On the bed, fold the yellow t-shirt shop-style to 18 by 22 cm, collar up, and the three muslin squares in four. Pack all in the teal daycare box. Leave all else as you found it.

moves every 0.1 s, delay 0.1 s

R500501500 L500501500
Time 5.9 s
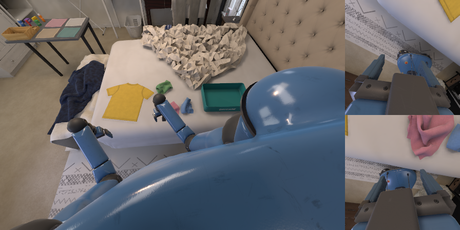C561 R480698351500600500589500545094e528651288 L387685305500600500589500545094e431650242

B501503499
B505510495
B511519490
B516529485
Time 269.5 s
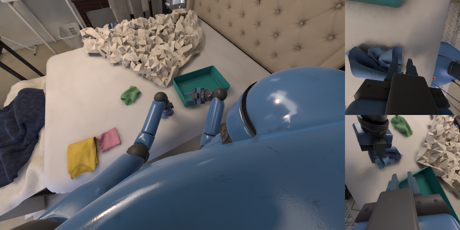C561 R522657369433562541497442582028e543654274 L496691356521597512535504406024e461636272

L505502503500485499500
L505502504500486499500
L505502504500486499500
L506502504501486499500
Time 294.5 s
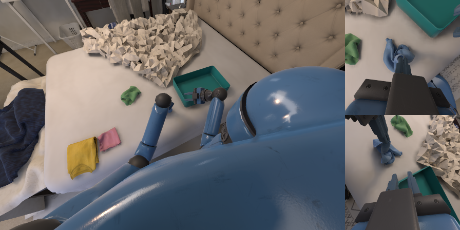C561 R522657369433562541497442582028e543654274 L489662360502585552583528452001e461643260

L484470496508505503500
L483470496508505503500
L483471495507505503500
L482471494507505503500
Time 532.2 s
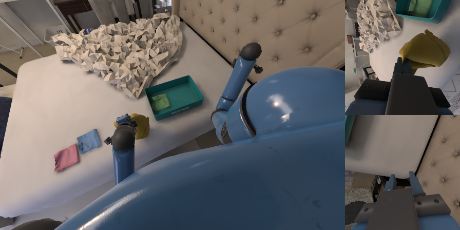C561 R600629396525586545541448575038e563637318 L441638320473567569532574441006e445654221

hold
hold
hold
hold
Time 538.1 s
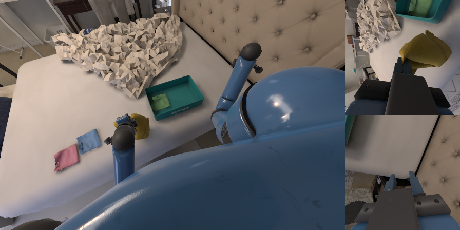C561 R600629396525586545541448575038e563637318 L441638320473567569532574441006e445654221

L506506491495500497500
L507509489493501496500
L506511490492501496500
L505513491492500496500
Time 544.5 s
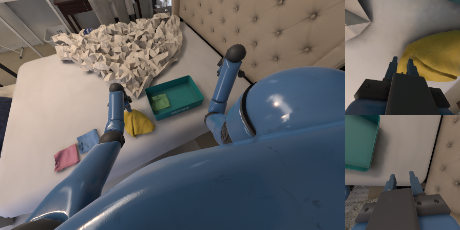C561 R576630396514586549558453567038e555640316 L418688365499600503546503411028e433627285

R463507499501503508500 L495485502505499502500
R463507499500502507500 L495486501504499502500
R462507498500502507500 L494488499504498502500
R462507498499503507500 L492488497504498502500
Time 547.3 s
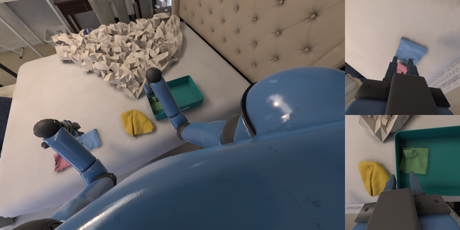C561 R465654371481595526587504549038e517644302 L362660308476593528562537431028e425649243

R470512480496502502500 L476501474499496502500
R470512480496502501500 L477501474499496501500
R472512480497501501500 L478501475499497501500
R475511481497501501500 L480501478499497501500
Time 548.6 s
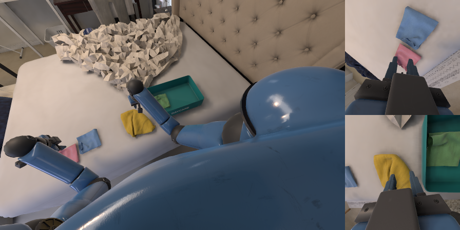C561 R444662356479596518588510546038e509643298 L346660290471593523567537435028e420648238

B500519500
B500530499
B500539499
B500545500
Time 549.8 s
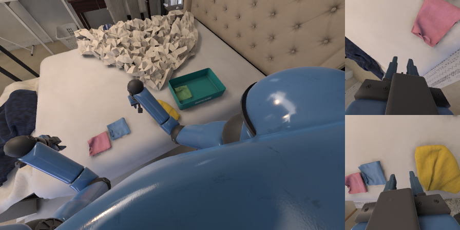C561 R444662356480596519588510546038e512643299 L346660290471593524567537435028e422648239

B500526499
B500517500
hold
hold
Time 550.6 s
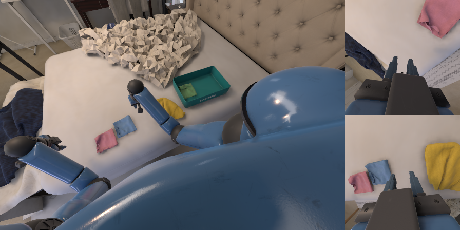C561 R443662356479596518588510546038e509643297 L345660289471593523566537435028e419648238

hold
hold
hold
hold
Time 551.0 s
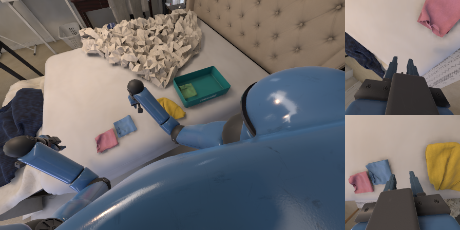C561 R444662356479596518588510546038e509643298 L346660289471593523567537435028e420648238

R497503498
R493505495499499499500
R489509491498499499500
R486513488497499499500
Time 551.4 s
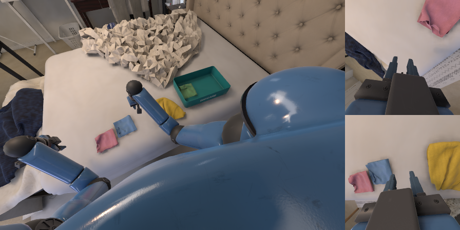C561 R442663354480596517588510546038e509643298 L345660290471593523567537435028e420648238

R484516487496498498500
R483517487496498498500
R483519487497498498500
R484520488497498498500
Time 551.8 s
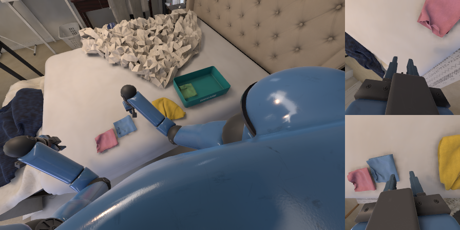C561 R435670349482598511587510548038e505641297 L345660289471593523567537435028e420648238

R486521488497498499500
R488522490497498499500
R489522491497499499500
R490522492498499499500
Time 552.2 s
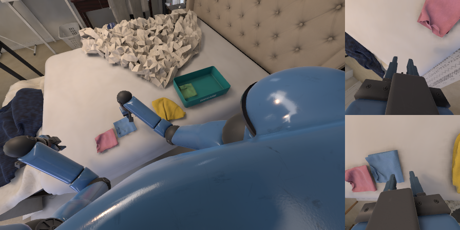C561 R429679344485599507586510550038e502640296 L345660289471593523567537435028e420648238

R491524493498499499500
R493525493498499499500
R494525494
R496522496499499500500
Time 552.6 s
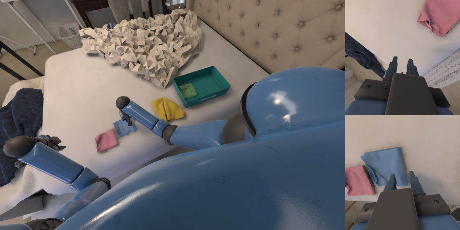C561 R425690341487599503586510551038e500639296 L346660289471593523567537435028e420648238

R497516498
R498511499
hold
R500502500
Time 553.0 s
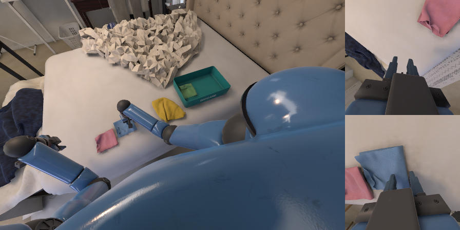C561 R424696340487599502585510551038e499639296 L345660289471593523567537435028e420648238

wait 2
R500504500
R499507499
R498509499
R498508499
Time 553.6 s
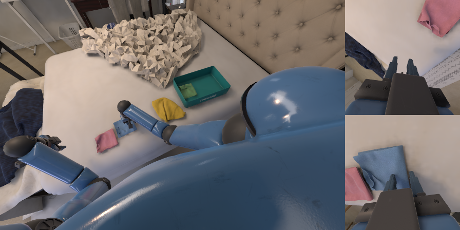C561 R423697340486599502585510551038e499639296 L345660289471593523567537435028e420648238

R499505500
hold
hold
hold
R500503500
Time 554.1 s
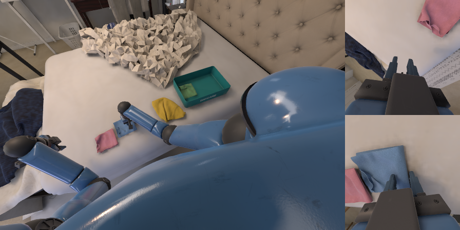C561 R423699340486599503585510551038e499638296 L345660289471593523567537435028e420648238

R500504500
R500503500
R500502500
R500503500
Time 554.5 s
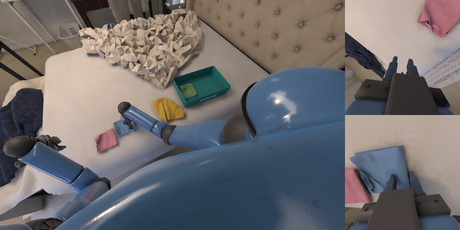C561 R423700340486599502585510551038e499638296 L345660289471593523567537435028e420648238

R499503500
R499503500
hold
R500503500
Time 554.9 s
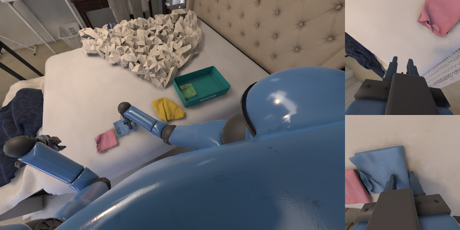C561 R423701340486599503585510551038e498638296 L345660290471593524567537435028e420648238

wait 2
R500504500
hold
R500505500500500500497
R499505500
R499505499499500500493
hold
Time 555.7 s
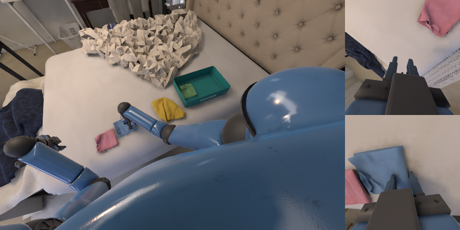C561 R423701340487599503585510551032e498638297 L345660290471593524567537435028e419648238

R498504499500500501497
R498505499
R498505499500500501495
R497505498
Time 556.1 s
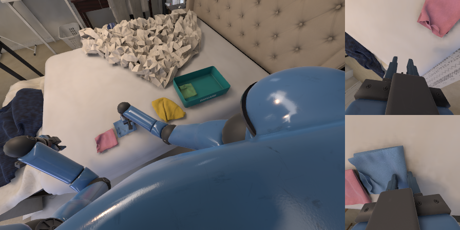C561 R422701340487599503585509551025e498638297 L345660290471593524567537435028e419648238

hold
hold
R497504498499500501495
hold
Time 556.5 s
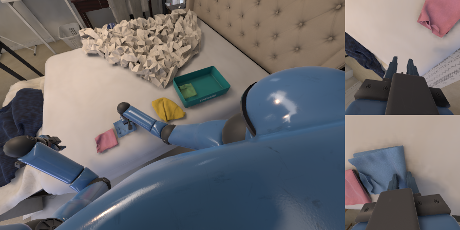C561 R422701340488599503585509551021e497638296 L345660290471593523567537435028e419648238

R498504499
R498505499
R498505499500500501495
R498504499
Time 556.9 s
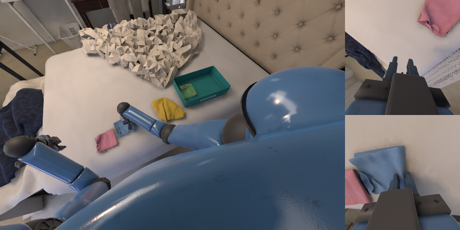C561 R422701340488599502585509551016e497637297 L345660290471593524567537435028e419648238

R498504499
R498505499
R498505499500500501495
hold
R498504499
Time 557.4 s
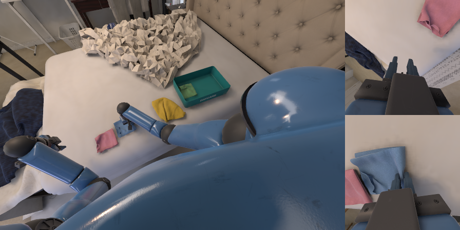C561 R422701339487599503585510551013e497637297 L345660290471593524567537435028e419648238

hold
R499505499500500501495
R499505499
hold
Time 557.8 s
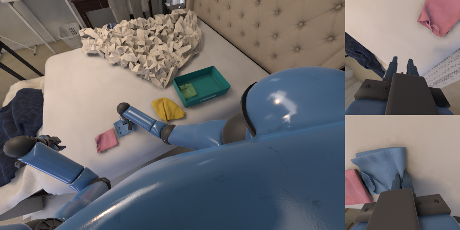C561 R421701339486599503585510551011e497637296 L345660290471593524567537435028e419648238

hold
R499505499
hold
hold
R499505499
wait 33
R499506499
hold
R500505499
hold
hold
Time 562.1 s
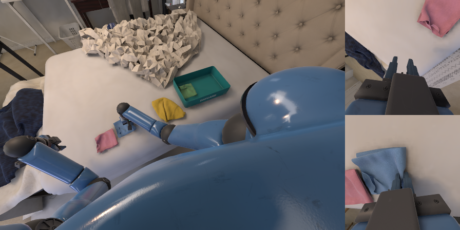C561 R421701339486599502585511551011e497637296 L345660290471593524567537435028e419648238

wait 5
R499506499
hold
R500505499
R500505499500500500495
R499505499
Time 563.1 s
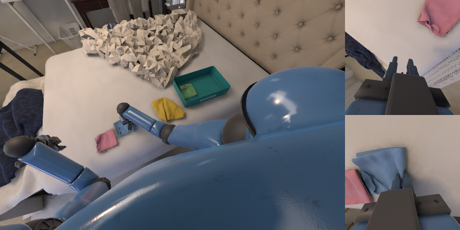C561 R421701339486599503585511551011e497637296 L345660290471593524567537435028e419648238

hold
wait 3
R499506499
hold
R500505499
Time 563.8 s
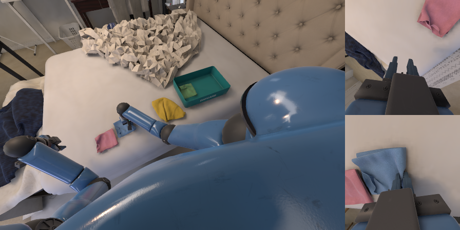C561 R421701339486599502585511551010e497637296 L345660290471593524567537435028e419648238

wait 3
R500504499
R500503499
R499502499
R499501499
R499500499
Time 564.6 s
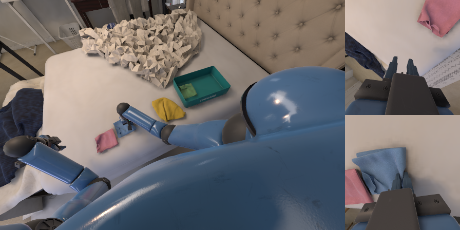C561 R421701339486599502585511551010e497637296 L345660289471593523567537435028e419648238

R499499499
R499496499
R498492499
R497489499
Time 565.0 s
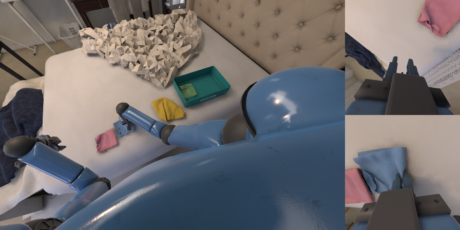C561 R421699338486599503585511551009e497637296 L345660289471593523567537435028e420648238

R497486498
R496484498
R497485499
R497488499
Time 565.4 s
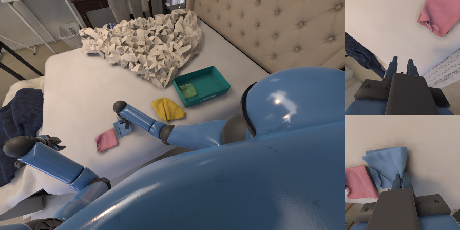C561 R419693337486599503585511551009e496637296 L345660289471593523567537435028e420648238

R498492499
R499496499
hold
hold
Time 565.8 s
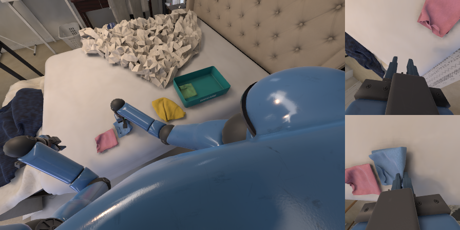C561 R418689337486599503585511551009e496637296 L345660289471593523567537435028e420648238

hold
hold
hold
R499502500
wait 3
R499497501
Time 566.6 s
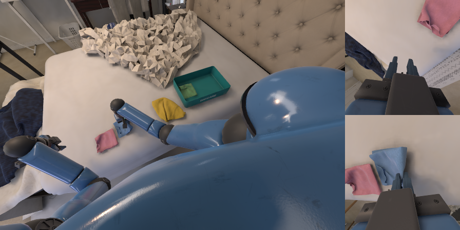C561 R418689337486599503585511551009e495636296 L346660289471593523567537435028e420648238

R498491502500500501500
R497484503500500502500
R496479504501501502500
R495475505501501503500
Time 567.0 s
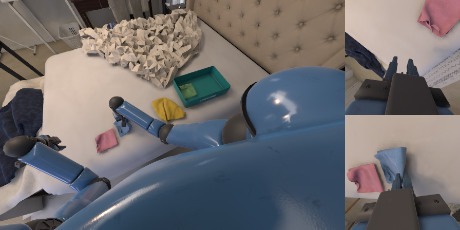C561 R417684338484599503585512551009e495636296 L346660289471593523567537435028e420648238

R494474505501501503500
R494475504502501503500
R495475504502501503500
R498476505502501502500
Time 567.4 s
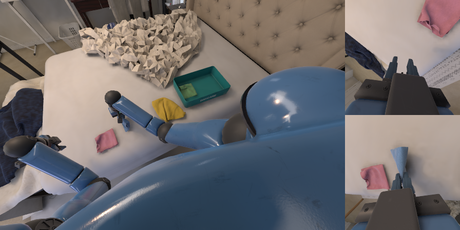C561 R415672340480598506585515550009e494635297 L345660289471593523567537435028e420648238

R501478508503501501500
R506479514503502501500
R512478521503502501500
R518479527504501501500
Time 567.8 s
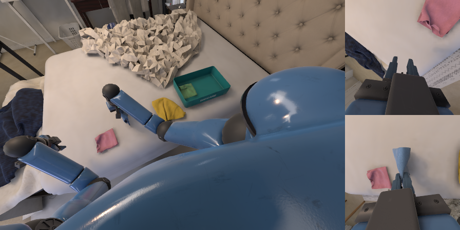C561 R416662345478597510586515549009e493633299 L346660290471593524567537435028e420648238

R523481531504501501500
R525485531503502501500
R526489531
R527493529502501500500
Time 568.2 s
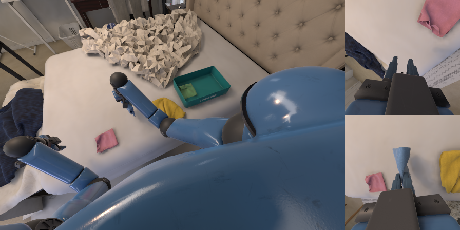C561 R428653360476596515587514548009e497633306 L345660289471593524567537435028e420648238

R528495528502501500500
R531497527502501500500
R534498527502501501500
R537498526
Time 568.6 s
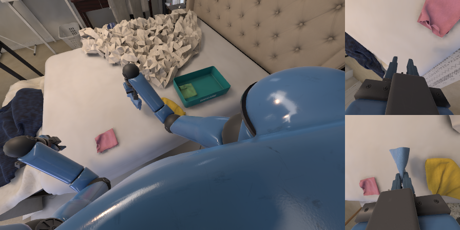C561 R439651371476595518587513547009e502634309 L346660289471593524567537435028e420648238

R539498525501502500500
R538499525
R537500524
R537501522500501500500
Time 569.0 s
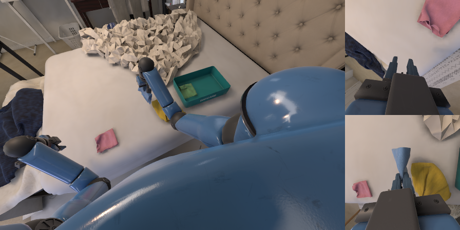C561 R456650382476595520588513546009e509636313 L345660289471593524567537435028e420648238

R536502521
R537503520499502500500
R537503518498502501500
R537504517497501501500
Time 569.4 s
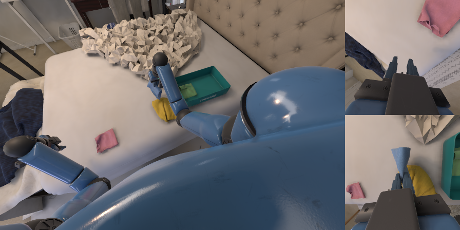C561 R472650391475595519589514544009e517636317 L345660289471593524567537435028e420648238

R537505517497501501500
R536506516497501501500
R534506514497500501500
R532506513497500501500
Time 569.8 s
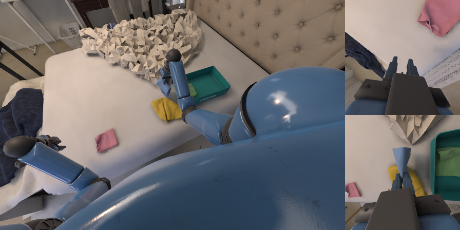C561 R489652398474595515589518542009e524635321 L345660289471593523567537435028e420648238

R530506512497500501500
R527506511496500501500
R525507511496500502500
R524508510496499502500
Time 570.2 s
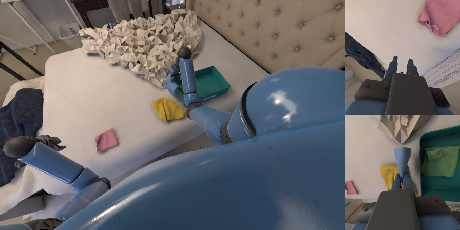C561 R501655403472595509588522541009e531633325 L345660289471593524567537435028e420648238

R523509509496499502500
R521510508496500502500
R519510507496500502500
R518510506496499502500
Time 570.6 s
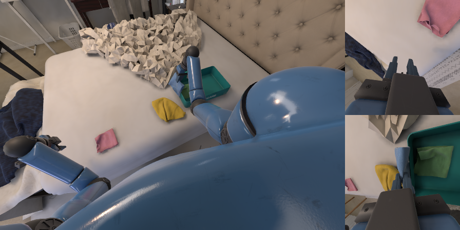C561 R511659407468595503587528540009e536631329 L345660289471593523567537435028e420648238

R517511506497499502500
R516512506497500502500
R514513504497500502500
R513513504498500502500
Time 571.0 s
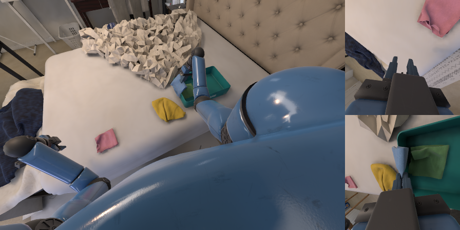C561 R518663409465594497586533540007e540628333 L345660289471593523567537435028e420648238

R512514504498500501500
R511515504
R509515503500500500500
R508515503500500501500
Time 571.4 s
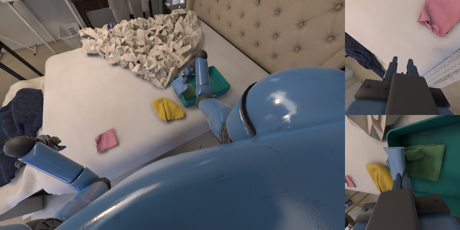C561 R523669411463593495585536539007e543626334 L345660289471593523567537435028e420648238

R508516503
R508516503
R508516503
R509516504
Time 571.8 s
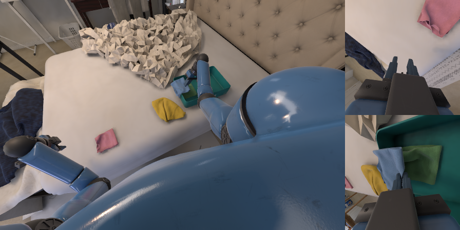C561 R527676412462593494585537539007e545625335 L345660289471593523567537435028e420648238

R510515504
R510515504501500499500
R511515505501500498500
R511514505501500497500
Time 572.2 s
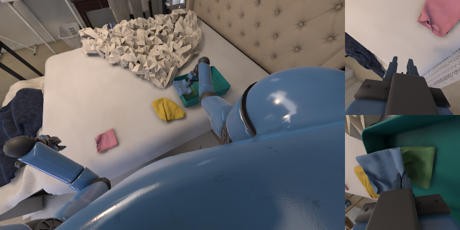C561 R531682414463593495585536539007e547623337 L345660289471593523567537435028e420648238

R511512505502500497500
R512510505502501497500
R512509505502501497500
R513508506502500496500
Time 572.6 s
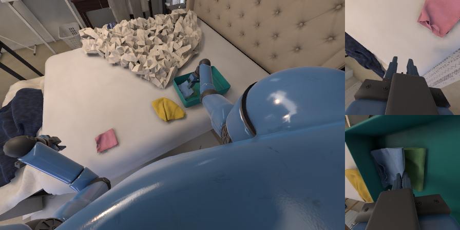C561 R536687416467594497587531539007e548621338 L345660289471593523567537435028e420648238

R513507506502500496500
R512506506502501497500
R511505504502501498500
R508503503502500498500
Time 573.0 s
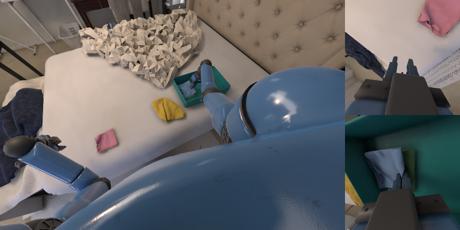C561 R542690418472596500588526539007e549620340 L345660289471593523567537435028e420648238

R505502502
hold
hold
R500501501
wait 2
